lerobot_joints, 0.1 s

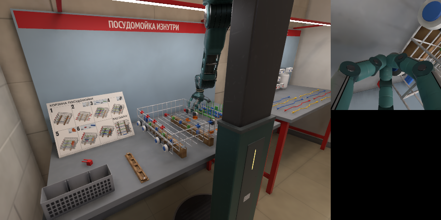R joints 33 22 68 -4 -88 -122, 433 -156 75, 1 58 -81, 2 81 58, 0, tips 0 -7 154, 7 4 153, -7 4 154. Torso joints 828. Base. Camera -479 595 505, 82 -47 -34, -51 -86 -4
{"j1.pos": 33.2, "j2.pos": 21.7, "j3.pos": 68.5, "j4.pos": -4.1, "j5.pos": -88.0, "j6.pos": -121.9, "grip.pos": 0, "thumb_x.pos": 0.0, "thumb_y.pos": -6.7, "thumb_z.pos": 153.5, "index_x.pos": 7.0, "index_y.pos": 4.1, "index_z.pos": 152.8, "middle_x.pos": -7.3, "middle_y.pos": 4.2, "middle_z.pos": 153.6, "t1.pos": 828.2, "forward.pos": 0.0, "left.pos": 0.0, "turn_left.pos": 0.0}

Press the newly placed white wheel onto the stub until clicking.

{"j1.pos": 30.6, "j2.pos": 19.4, "j3.pos": 72.1, "j4.pos": -3.9, "j5.pos": -89.7, "j6.pos": -119.5, "grip.pos": 0, "thumb_x.pos": 0.0, "thumb_y.pos": -1.6, "thumb_z.pos": 151.0, "index_x.pos": 2.7, "index_y.pos": 1.4, "index_z.pos": 150.5, "middle_x.pos": -0.8, "middle_y.pos": 0.5, "middle_z.pos": 150.1, "t1.pos": 828.3, "forward.pos": 0.0, "left.pos": 0.0, "turn_left.pos": -0.1}
